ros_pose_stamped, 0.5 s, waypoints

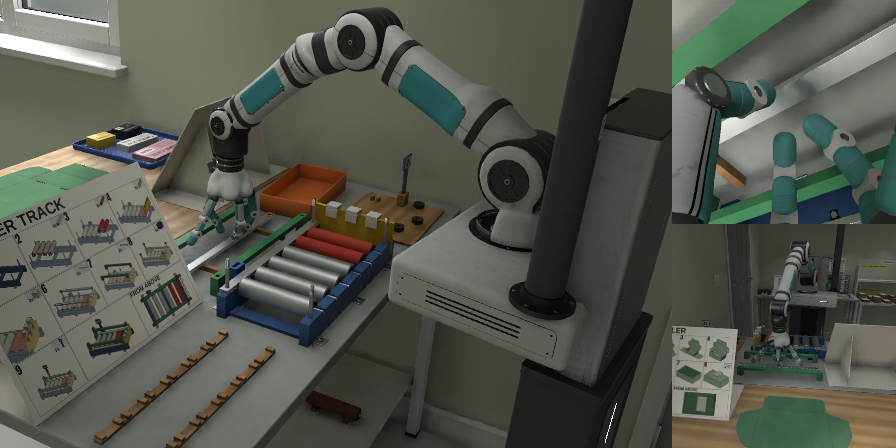R 716 -26 48, -1 0 -100, -97 -23 1, 29, tips 0 -23 146, 113 -37 129, 13 18 147, -13 19 146, -106 -34 136. Base. Camera -289 1046 756, 51 -75 -42, -81 -58 7
pose: {position: {x: 0.7159, y: -0.0259, z: 0.0481}, orientation: {x: 0.784, y: -0.620, z: -0.002, w: 0.002}}
gripper: {position: 0.0292}
thumb: {thumb_x: 0.0000, thumb_y: -0.0228, thumb_z: 0.1463}
index: {index_x: 0.1126, index_y: -0.0365, index_z: 0.1295}
middle: {middle_x: 0.0131, middle_y: 0.0182, middle_z: 0.1467}
ring: {ring_x: -0.0129, ring_y: 0.0185, ring_z: 0.1461}
little: {little_x: -0.1056, little_y: -0.0341, little_z: 0.1356}
base: {forward: 0.0000, left: 0.0000, turn_left: 0.000}

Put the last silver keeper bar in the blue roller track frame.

pose: {position: {x: 0.7154, y: -0.0261, z: 0.0237}, orientation: {x: 0.765, y: -0.644, z: 0.001, w: 0.001}}
gripper: {position: 0.0285}
thumb: {thumb_x: 0.0000, thumb_y: -0.0221, thumb_z: 0.1464}
index: {index_x: 0.1125, index_y: -0.0365, index_z: 0.1295}
middle: {middle_x: 0.0131, middle_y: 0.0180, middle_z: 0.1467}
ring: {ring_x: -0.0122, ring_y: 0.0184, ring_z: 0.1466}
little: {little_x: -0.1098, little_y: -0.0355, little_z: 0.1317}
base: {forward: 0.0001, left: 0.0000, turn_left: 0.000}
